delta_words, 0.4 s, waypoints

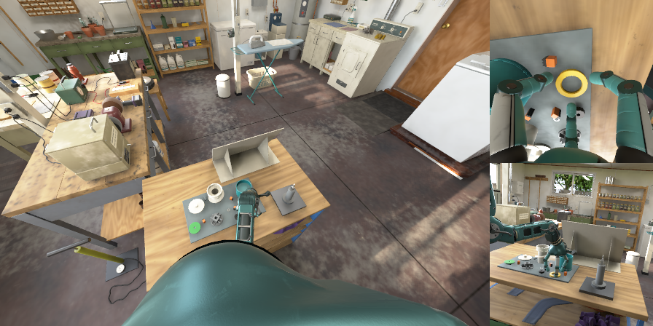R 24 830 353, 0 100 0, -22 0 -98, 67, tips 0 -42 152, 36 21 152, -36 21 152. Base. Camera 1713, 0 78 63, 100 0 0

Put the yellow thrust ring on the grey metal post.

R down 11 tipaway 0 open 1t500501500i499499500m501500501
